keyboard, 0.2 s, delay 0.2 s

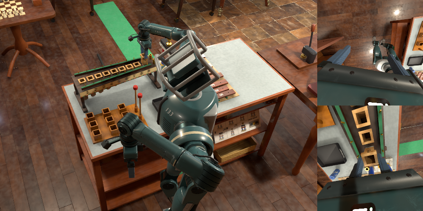R -60 1340 1771, 0 100 0, -45 0 89, 41. L -78 1066 756, 0 100 0, -9 0 100, 110. Base. Camera 1577, 2 71 70, 100 -2 0

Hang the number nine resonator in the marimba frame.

R> f21 x8
